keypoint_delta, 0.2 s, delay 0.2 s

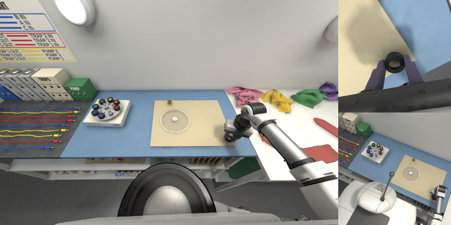R 329 560 291, 0 100 0, 93 0 -36, 36. Base. Head -2 50. Camera 597, 0 76 64, 100 0 0

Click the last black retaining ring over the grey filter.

R414472517513501496488501505 B500500500 E500500
